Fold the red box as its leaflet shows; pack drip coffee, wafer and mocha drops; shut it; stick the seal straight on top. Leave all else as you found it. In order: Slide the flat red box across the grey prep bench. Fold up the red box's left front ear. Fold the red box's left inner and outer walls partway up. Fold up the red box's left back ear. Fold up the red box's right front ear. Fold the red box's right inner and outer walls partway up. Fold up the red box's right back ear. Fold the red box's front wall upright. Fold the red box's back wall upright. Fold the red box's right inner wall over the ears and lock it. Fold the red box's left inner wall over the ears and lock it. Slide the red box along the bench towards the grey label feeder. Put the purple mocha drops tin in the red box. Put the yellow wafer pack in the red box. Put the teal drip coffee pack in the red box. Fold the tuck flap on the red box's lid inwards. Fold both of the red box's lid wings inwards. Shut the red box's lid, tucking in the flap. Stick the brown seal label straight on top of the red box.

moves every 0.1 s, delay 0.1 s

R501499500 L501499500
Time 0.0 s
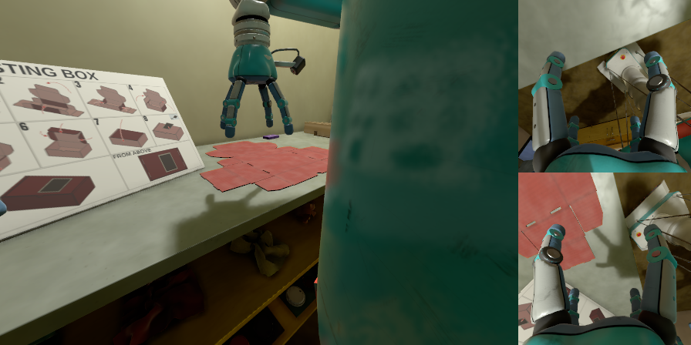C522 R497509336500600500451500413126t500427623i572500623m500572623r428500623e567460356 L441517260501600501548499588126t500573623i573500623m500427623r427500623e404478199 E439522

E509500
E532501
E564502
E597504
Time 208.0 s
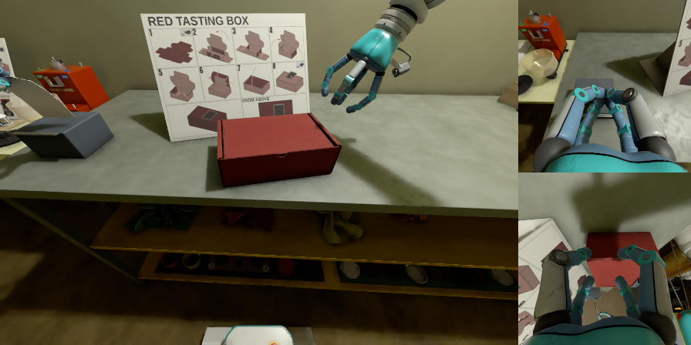C543 R545534351454589494449468420053t500467624i533500623m500533623r468500623e601464293 L391519332500548588571438533000t500506622i506500622m500493622r493500622e359446243 E500543

L546499500501498500500
L546499500500497500500
L546498500m499512493
L546498500500498500500m499512493
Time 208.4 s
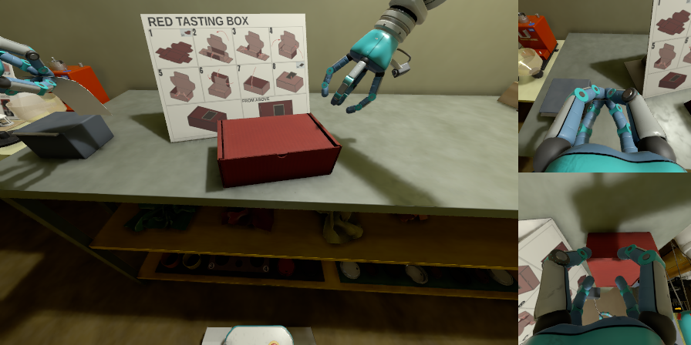C543 R545534351454589494449468420053t500467624i533500623m500533623r468500623e601464293 L412520333497547588570438536000t500506622i506500622m500493622r493500622e366448259 E500543

L546499500500498500500m499512493
L546499500500498500500m498512493e535506542
L546498500501498500500m498512493
L546498500501498501500m498512493
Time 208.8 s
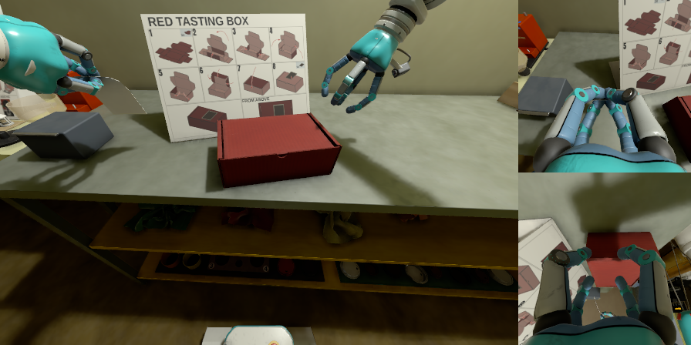C543 R545534351454589494449468420053t500467624i533500623m500533623r468500623e601464293 L432520333495547588569438538000t500506622i506500622m500493622r493500622e380450277 E500543

L545499499500497500500m498511493
L545499499500497500500m498511494
L546498500500498500500m498511494
L546498500500498500500m498512493
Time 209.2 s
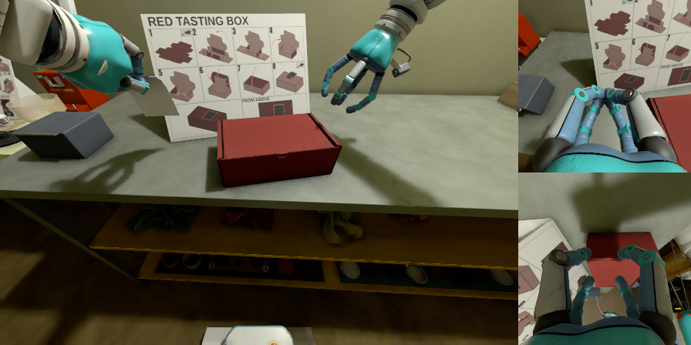C543 R545534351454589494449468420053t500467624i533500623m500533623r468500623e601464293 L451520333491547588568439540000t500506622i506500622m500493622r493500622e398455290 E500543

L546498500500498500500m498512493
L546499500501498500500m498512493
L546499500501498500500m498512493
L546499499500498500500t499490495m498512493
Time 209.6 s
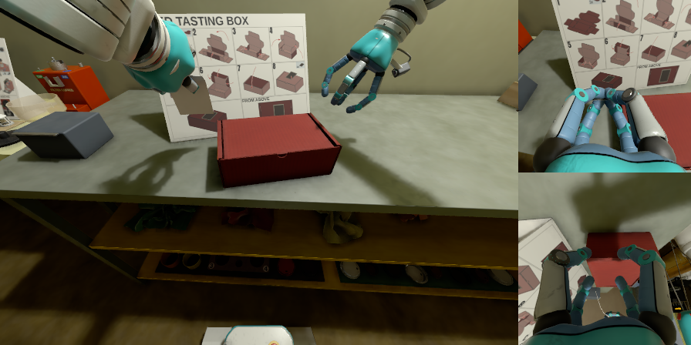C543 R545534351454589494449468420053t500467624i533500623m500533623r468500623e601464293 L472520334488547587566438542000t500506622i506500622m500493622r493500622e418459297 E500543

L546498499500498500500t499490495m498512493
L546498499500498500500m498512493
L546498500500498500500t499490494m498512493r513500492
L543498500t499490494m498512493
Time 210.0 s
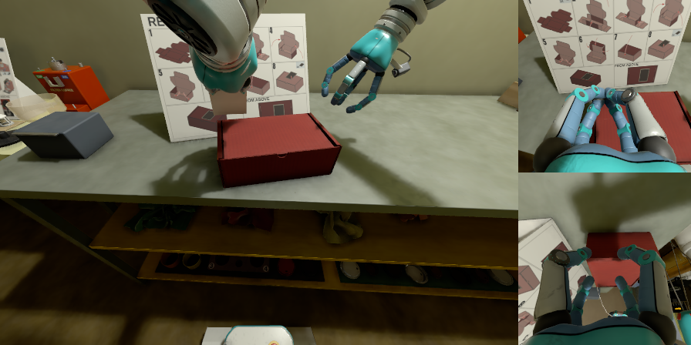C543 R545534351454589494449468420053t500467624i533500623m500533623r468500623e601464293 L492520334485548587565439545000t500506623i507500622m500493622r493500622e437463298 E500543

L540498499501499500500t499490494m498512493
L531499499t499490494m498512493
L522499499t499490494m498512493
L517499500500500499500t499490494m498512493
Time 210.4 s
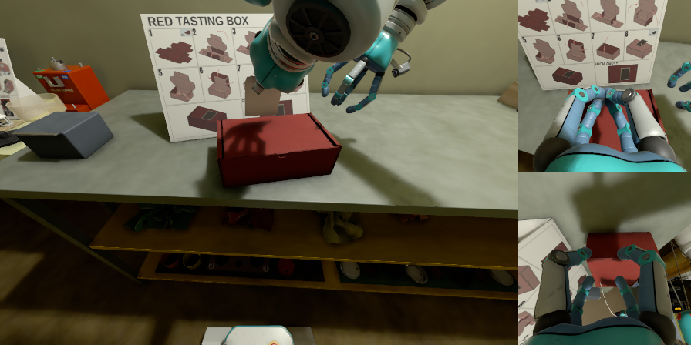C543 R545534351454589494449468420053t500467624i533500623m500533623r468500623e601464293 L507520334483547587564439546000t500506623i507500622m500493622r493500622e451466296 E500543

L516498499t499490494m498512493
L516498499t499490494m498512493
L515498499t499490494m498512493
L509499499t499490494m498512493
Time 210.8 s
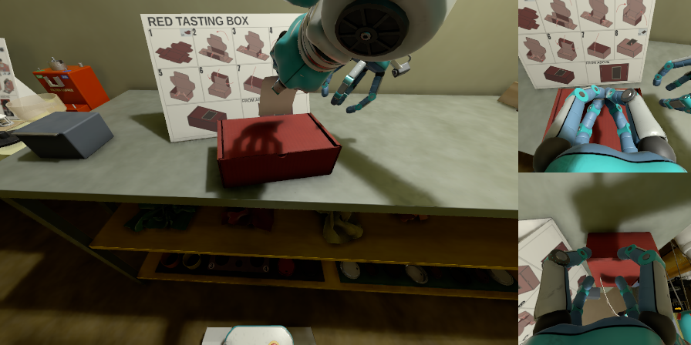C543 R545534351454589494449468420053t500467624i533500623m500533623r468500623e601464293 L514520334483547587564438546000t500506623i507500622m500493622r493500622e457467294 E500543

L503498499m498512493
Lm498512493
Lt499490493m498512493
Lt499490493m498512493
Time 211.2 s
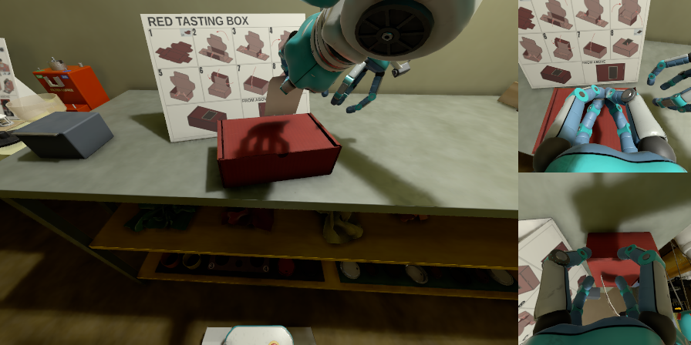C543 R545534351454589494449468420053t500467624i533500623m500533623r468500623e601464293 L516520334483547587564438546000t500506623i507500622m500493622r493500622e457467294 E500543

Lt499490494m498512493
L499499499t499490494m498512493
Lt499490494m498512493
L499498499t499490494m498512493
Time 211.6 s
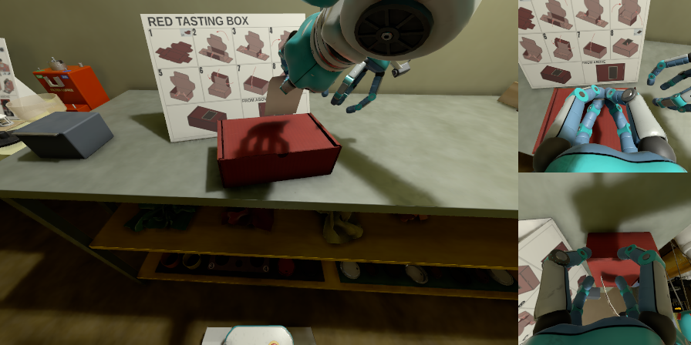C543 R545534351454589494449468420053t500467624i533500623m500533623r468500623e601464293 L516520334484547587564438546000t500506622i507500622m500493622r493500622e457467294 E500543

Lt499490494m498512493
Lt499490494m498512493
Lt499490494m498512493
L499499499t499490494m498512493
L496501500500499500500t499490494m498512493
L494502502t499490494m498512493
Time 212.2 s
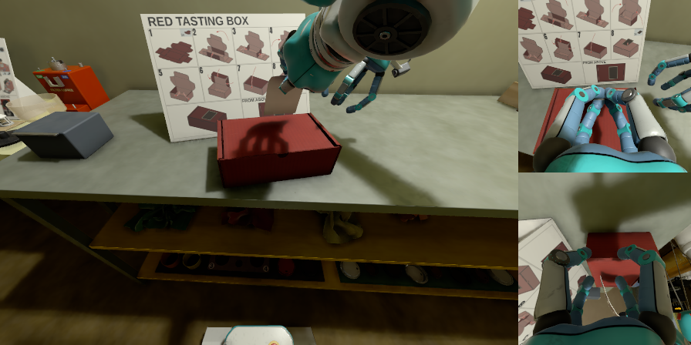C543 R545534351454589494449468420053t500467624i533500623m500533623r468500623e601464293 L515520334483547587564438546000t500506622i507500622m500493622r493500622e457467294 E500543

L494502502500499500500t499490494m498512493
L496503501500499500500t499490494m498512493r513499492
L498506500t499490494m498512493r513499492
L499509497t499490494m498512493r513499492
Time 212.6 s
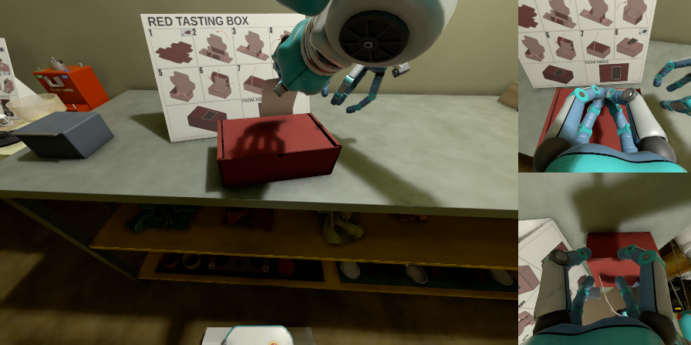C543 R545534351454589494449468420053t500467624i533500623m500533623r468500623e601464293 L513522335482547586563438547000t500506622i507500622m500493622r493500622e456469294 E500543

L500510494t499490494m498512493r513499492
L501510492t499490494m498512493r513499492
L502510490t499490494m498512493r513499492
L502510489499500500500t499490494m498512493r513499492
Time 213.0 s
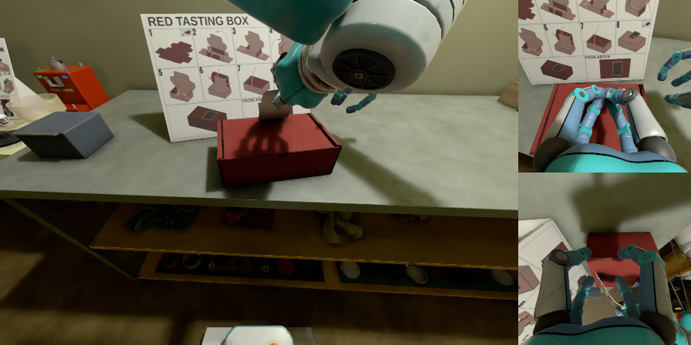C543 R545534351454589494449468420053t500467624i533500623m500533623r468500623e601464293 L513527333482547586563438547000t500506622i507500622m500493622r493500622e457472294 E500543

L502510489497500500500t499490494m498512493r513499492
L502511489495500499500t499490494m498512493r513499492
L502511490494500499500t499490494m498512493r513499492
R489500497501500496500 L502511490492500498500t499490494m498512493r513499492
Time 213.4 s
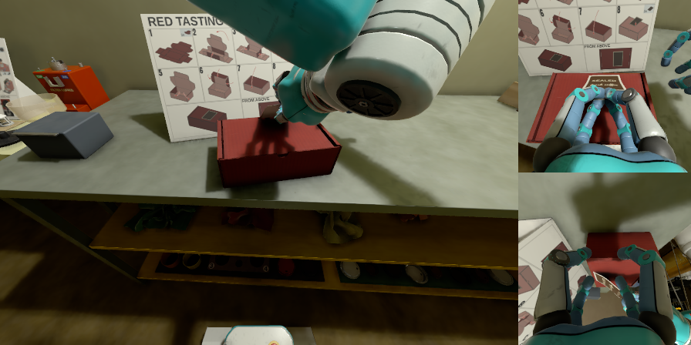C543 R545534351454589494449468420053t500467624i533500623m500533623r468500623e601464293 L514532328482552584562440550000t500506622i507500622m500493622r493500622e458475293 E500543

R470502493502500488500e475485510 L501511491491499498500t499490494m498512493r513499492
R455503491503499482500e457479513 L500510493492499498500t499490494m498512493r513499492
R452503491504499481500e447480513 L500509494493500499500t499490494m498512493r513499492
R453503491504499481500 L501507495494500499500t499490494m498512493r513499492
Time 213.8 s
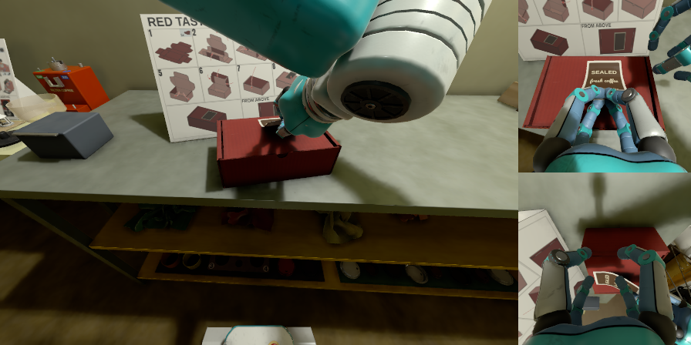C543 R532536349472596497445481419053t500467624i533500623m500533623r468500623e585457298 L515538325483562576561445558000t500506622i507500622m500493622r493500622e457478293 E500543

R454503491503499481500 L501506496495500499500t499490494m498512493r513499492
R459504492503500483500 L500504498497500499500t499490493m498512493r513499492
R470507493503500488500 Lt499490493m498512493r513499492
R484508496502500494500 Lt499490494m498512493r513499492
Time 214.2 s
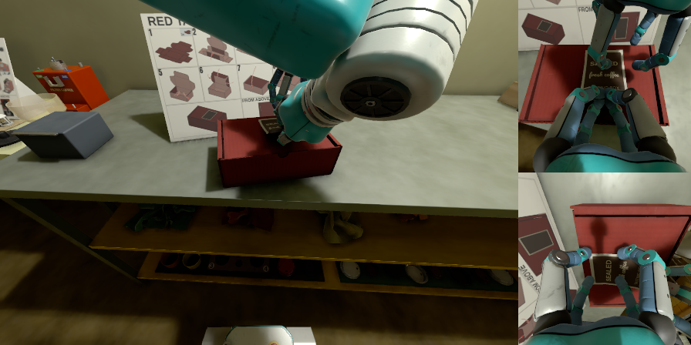C543 R513539345497600501443499418053t500467624i533500623m500533623r468500623e562457299 L515540324484567572560448561000t500506622i507500622m500493622r493500622e456479293 E500543

R495510497500500498500 Lt499490494m497511493r513499492
R499511498 Lt499490494m497511493r512499492
R500511498 Lt499490494m497511494r512499493
R501510498 Lt499490494m498512493r513499492
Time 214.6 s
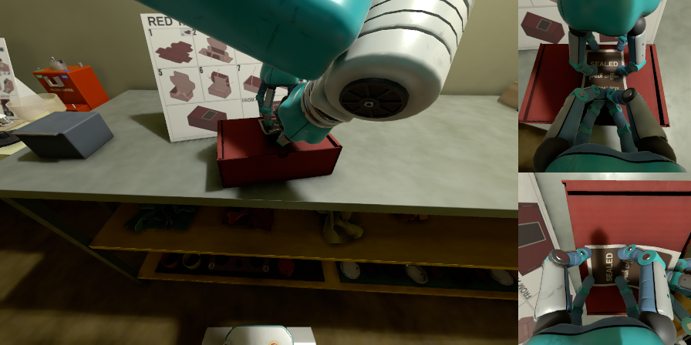C543 R511543345500600502443502418052t500467623i533500623m500532623r469500622e559460299 L515540324484567572560448561000t500506622i506500622m500493622r493500622e456479293 E500543

Rr498500501 Lt499489493i486500491m498513492r514499491
Rr497500501 Lt499487492i484500489m497515491r516499490
Rm500501501 Lt499486491i482500488m497517489r518499488
Rr497500502 Lt499485491i481500487m497517489r518499488
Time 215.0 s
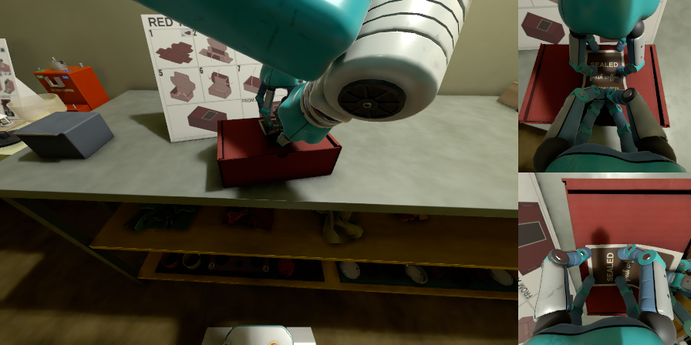C543 R511543345500600503442503418052t500467623i533500623m500532623r469500622e559460299 L515540324484567573560448561000t500506622i506500622m500493622r493500622e456479294 E500543

Rr496500502 Lt500493496i490500494m499509495r510499495
Lt500501500i500500501m500499500r499500500
Lt500502500i502500500m500498500r498500500
Rr495500502 Lt500503500i503500500m500497500r497500500
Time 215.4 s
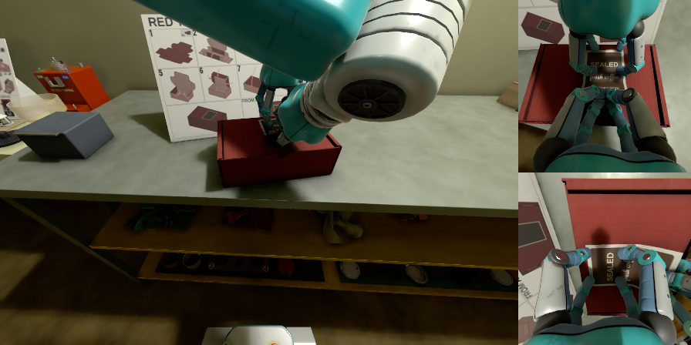C543 R511543345500600503442503418052t500467623i533500623m500532623r469500622e559460299 L515540324484567573560448561001t500507623i507500622m500493622r492500622e456479294 E500543

Rt500501500 Lt500503500i504500499m500496500r497500500
Lt500507500i507500500m500491500r492500500
Ri501500501m500502502r494500503 Lt500507500i507500501m500489501r491500500
Lt500506500i506500501m500488501r494500500
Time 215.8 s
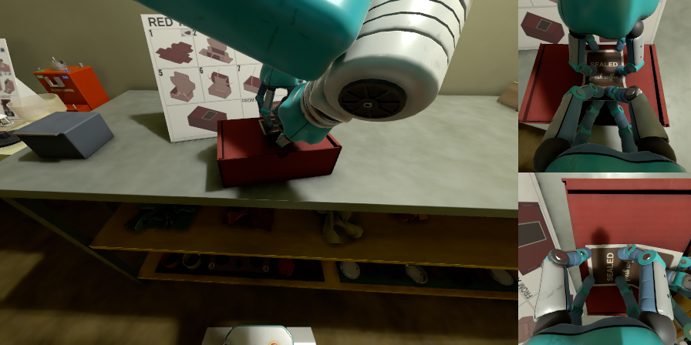C543 R510543345500600503442502418052t500467623i533500623m500533623r469500622e559460299 L515540324484567573560448561010t500513623i512500622m500489622r487500622e456479294 E500543

Rr493500503 Li504500501m500489502r497500501
R502510498 Lt500502501m500490502r499500501
Rt500499500 L499499499m500491502
Rr492500502 Lm500491502
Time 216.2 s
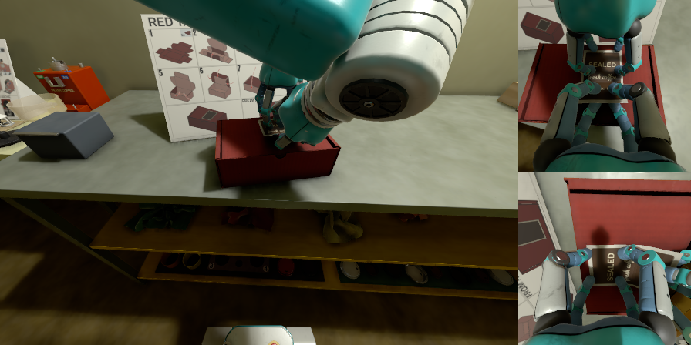C543 R510543345499600503442502418052t500468623i533500623m500533623r469500623e559460299 L515540324484567573560448561021t500517623i517500623m500482622r482500623e456479294 E500543

Rr491500503 Li501500500
hold
Rt500499500m500502501
Ri501500500r490500503 L499499499m500494502
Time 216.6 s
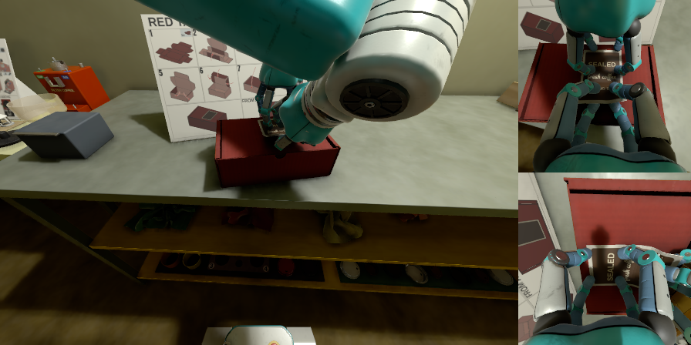C543 R510543345499600503442501418052t500467623i533500623m500533623r469500623e559460299 L515540324484567573560448561024t500518624i518500623m500480623r482500623e456479294 E500543

Lm500495502
Rr489500502 L499499499m500496502
L499499499
Lm500498501
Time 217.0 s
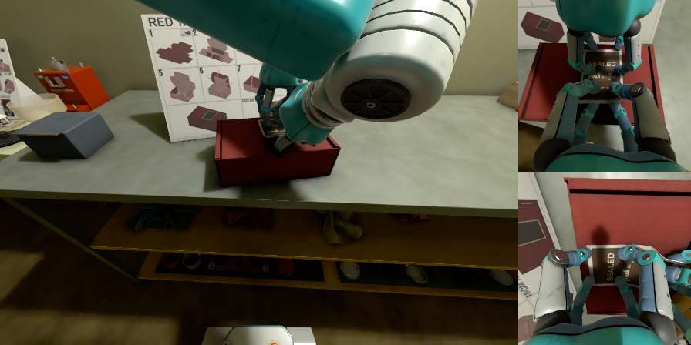C543 R510543345499600503442501418053t500467623i533500623m500533623r469500623e559460299 L515540324484567573560448561026t500518624i518500623m500479624r482500623e456479294 E500543

Rr488500503 L499499499m500502500
Rm500502501 Lm500505499
Rr487500503 L500500500
hold
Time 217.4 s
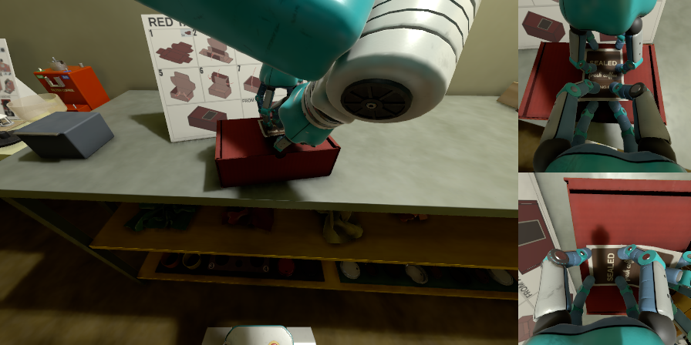C543 R510543345499600503442502418053t500467623i533500623m500533623r469500623e559460299 L515540323484567573560448561025t500518624i518500623m500479624r482500623e456479294 E500543

Rt500500501r486500503 Lm500502499
hold
hold
Rr485500503
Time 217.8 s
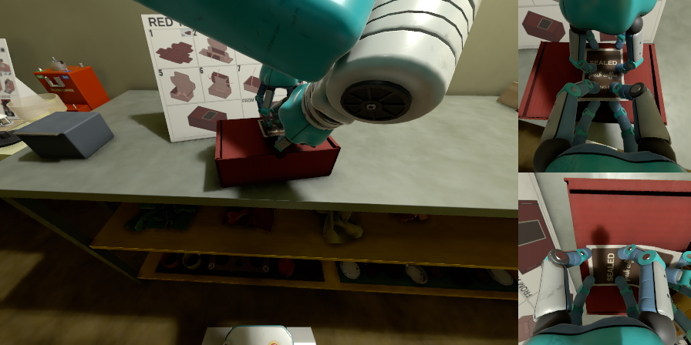C543 R510543345499600503443502418053t500467623i533500623m500533623r469500623e559460299 L515540323484567573560448561023t500518624i518500623m500482623r482500623e456479294 E500543

Ri499500500
Ri499500500 L501500502
Rr484500503
hold
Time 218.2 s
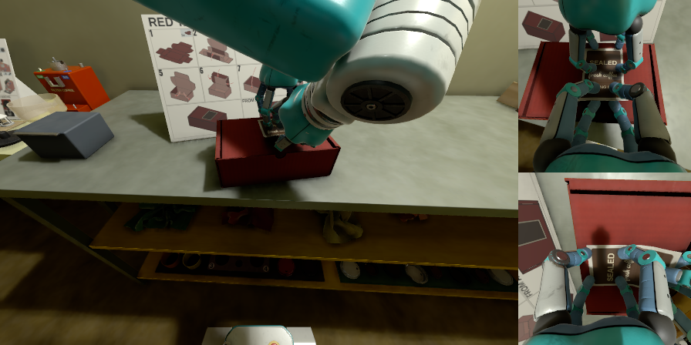C543 R510543345499600503443502418053t500467623i533500623m500533623r469500623e559460299 L515540323484567573560448561022t500518624i518500623m500482623r482500623e456479294 E500543

hold
Rr483500503 L501499495
L502497489
L501493485
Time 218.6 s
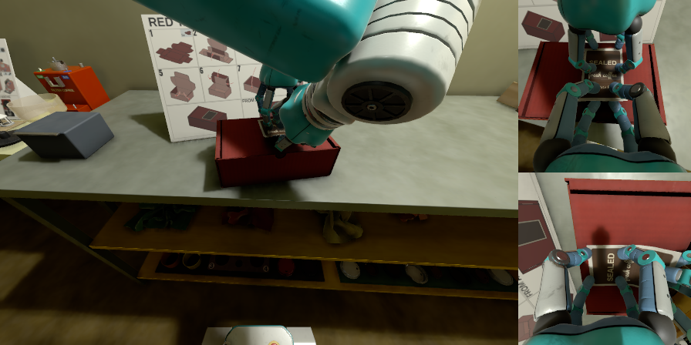C543 R510543345499600503443502418053t500467623i532500623m500533623r468500623e559460299 L515540322484567573560448561022t500518624i518500623m500482623r482500623e457479293 E500543

Rt500499500m500502500r483500503 L497488484t500504499i504500500m500496500r496500500
L487485484t500512499i512500500m500488500r488500500
R501508497r483500502e495503500 L477484485t500520500i520500500m500480500r480500500
R498500496498501498500e494496499 L462488490t500518500i519500500m500481500r481500500e470486510
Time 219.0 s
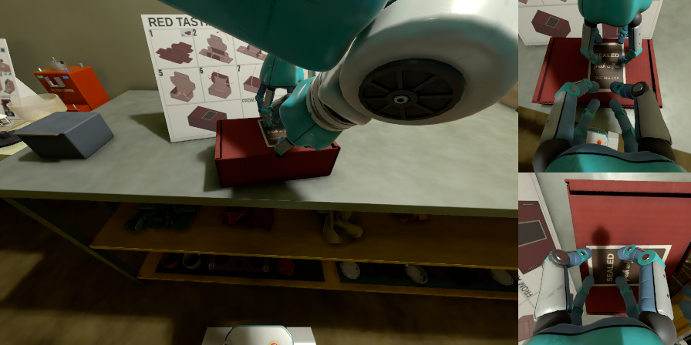C543 R510543345499600503443502418054t500467623i532500623m500534623r467500623e559459299 L512535314484567573560448561035t500525623i523500623m500476623r477500623e452476295 E500543

R495491491m500500501 L451492494m500487500e462477511
R498490478499501498500m500499500 L446494498e457477509
R504493465m500498500r507500500 L448495502e456484505
R506500467i501500500r513500499 L451495510
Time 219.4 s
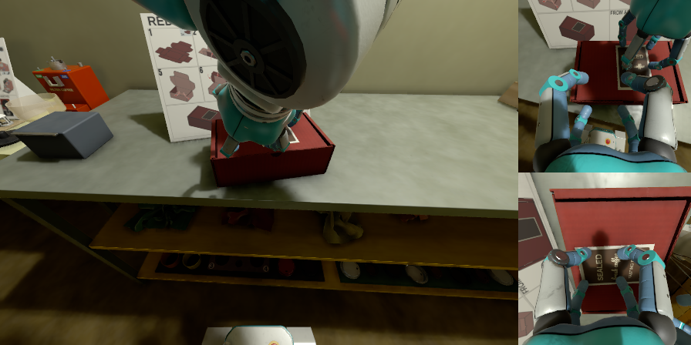C543 R510540338501600502441502419055t500467623i532500623m500534624r452500625e561451298 L491532312485567573560448561065t500539623i539500623m500461623r461500623e435468298 E500543

R504506477r514500498 L452497517
R501512488 L452497522
R501513496 L456497522
R501510498r502500500 L474497513
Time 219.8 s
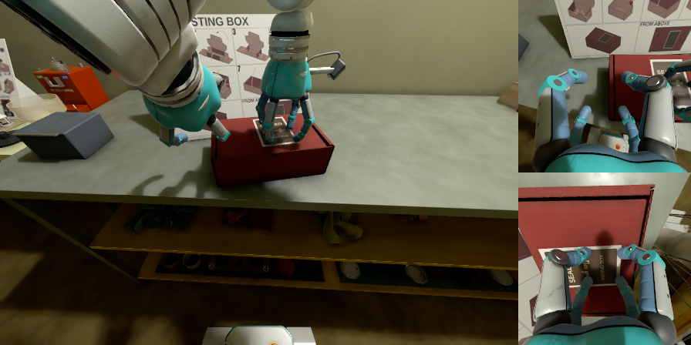C543 R511544330501600503441503419053t500467623i533500623m500533623r466500623e563451298 L470531320484567573560448561066t500540623i540500623m500460623r460500623e414462296 E500543

R502508498t500501500 L492498504
R502500498
R502493498499501499500t500505500i496500500m500496500r503500501 L500500501
R501492499499508500500t500505500i495500500m500495500r504500501
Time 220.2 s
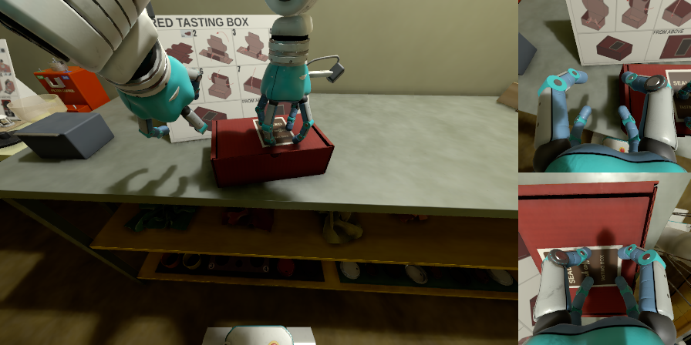C543 R511543330501600502441502419052t500467623i533500623m500533623r467500623e564450298 L466531322484567573560448561066t500540623i540500623m500460623r460500623e411461295 E500543

R500494499500515500500t500505500i495500500m500495500r504500500e496495499
R500497500500518500500t500505500i495500500m500495500r505500500e494496499
R499498500500519500500i496500500r505500500
R500499500500519500500t500504499i494500499m500495499r506500499
